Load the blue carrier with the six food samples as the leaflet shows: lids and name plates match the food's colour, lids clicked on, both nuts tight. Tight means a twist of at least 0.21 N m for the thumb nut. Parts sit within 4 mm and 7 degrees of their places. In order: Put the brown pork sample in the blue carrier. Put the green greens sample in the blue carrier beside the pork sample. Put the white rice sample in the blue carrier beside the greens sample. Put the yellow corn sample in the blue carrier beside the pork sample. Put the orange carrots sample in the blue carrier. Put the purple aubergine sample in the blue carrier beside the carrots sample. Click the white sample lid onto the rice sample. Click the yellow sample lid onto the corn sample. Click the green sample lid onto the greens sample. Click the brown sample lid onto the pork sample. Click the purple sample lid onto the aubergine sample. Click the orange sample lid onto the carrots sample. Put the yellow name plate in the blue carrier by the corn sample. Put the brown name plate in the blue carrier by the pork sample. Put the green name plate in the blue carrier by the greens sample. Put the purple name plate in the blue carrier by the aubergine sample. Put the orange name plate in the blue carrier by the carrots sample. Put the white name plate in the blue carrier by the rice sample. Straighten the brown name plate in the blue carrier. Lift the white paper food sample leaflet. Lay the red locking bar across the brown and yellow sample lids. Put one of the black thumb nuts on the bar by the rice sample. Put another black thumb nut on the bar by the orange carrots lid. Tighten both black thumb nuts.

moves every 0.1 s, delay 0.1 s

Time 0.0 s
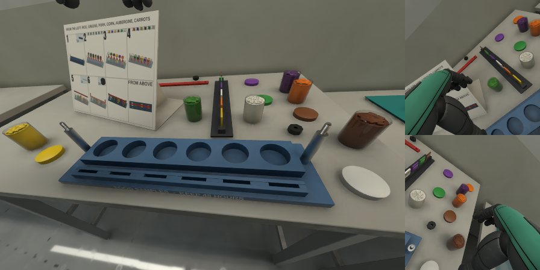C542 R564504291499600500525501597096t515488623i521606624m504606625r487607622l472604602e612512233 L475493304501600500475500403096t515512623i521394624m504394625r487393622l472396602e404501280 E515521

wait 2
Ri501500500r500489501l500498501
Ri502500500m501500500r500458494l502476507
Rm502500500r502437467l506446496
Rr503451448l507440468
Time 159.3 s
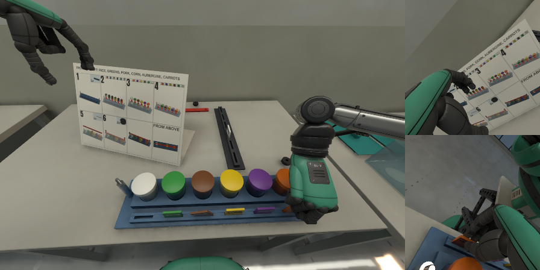C544 R557587276502600496492496400000t515539625i524552626m506554625r490543556l478542551e621534256 L428526326500600501477501403070t514496624i523411625m506411625r490460566l479461560e380535256 E498534

R500505500
hold
hold
R500500499t502509497i499495498m500496498 L500500500
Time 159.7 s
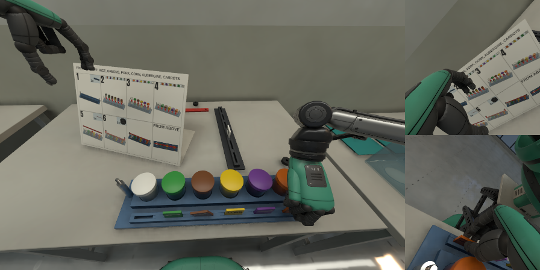C544 R557588276502600496492497400000t515539625i524552626m506554625r490543556l478542551e621534256 L428526326500600501477501403070t514496624i523411625m506411625r490460566l479461560e380535256 E498534

R500499500t499500500i500499500m500499500
R500499500t500499500i500501500m500501500
Rt500499500i499502500m500502500
Rt500499500i500502500m500503500
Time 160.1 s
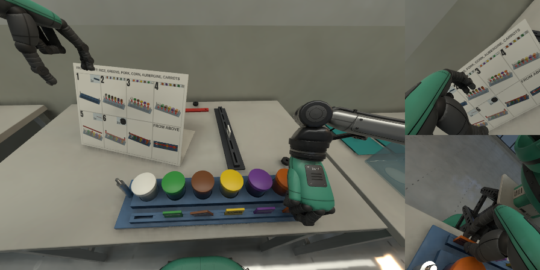C544 R557588276502600496492497400003t514536625i524554626m506556625r490543556l478542551e621534256 L428526326500600501477501403070t514496624i523411625m506411625r490460566l479461560e380535256 E498534

Rt500498500i500503500m500503500
Rt501495500i500507500m500504500r500498503l500499503
R500497500i500506500r500497504
R500485500t501497499r500498507l501498506
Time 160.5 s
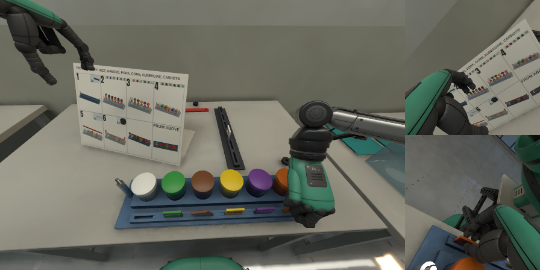C544 R557588276502600496492497400009t515534625i524557626m506559625r490543557l478541551e621534256 L428526326500600501477501403070t514496624i523411625m506411625r490460566l479461560e380535256 E498534

R500470501500501500500l500499504
R497458507501509500500t500496500i499504500m500505500r500500504l500500503
R494454516501518500500i499504499r500500502l500500502
R490460530500524501500r500500502l501499502
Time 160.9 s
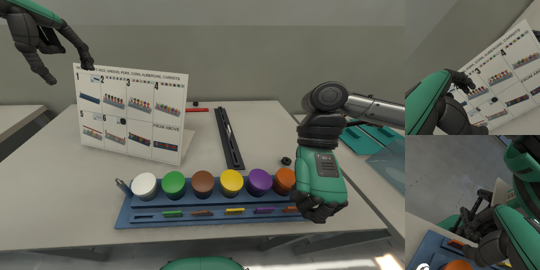C544 R556575278501600497484497401018t515530624i524563626m506563625r490540564l478540557e621531255 L428526326500600501477501403070t514496624i523411625m506411625r490460566l479461560e380535256 E498534

R485471542500526501500m500501500l501500501e490489518
R482482550500526500500r500500501l501500501e486488523
R481490553501526500500l500500501
R480495554501527500500
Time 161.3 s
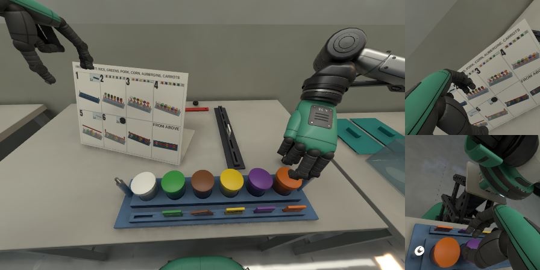C544 R551564292500600497454497411022t515528625i523565625m506566625r490540566l479539559e618527261 L428526325500600501477501403070t514496624i523411625m506411625r490460566l479461560e380535256 E498534

R480500554501527500500
R481503554502527500500e483496521
R481506554502527500500e483496519
R480509554502527500500e481497520
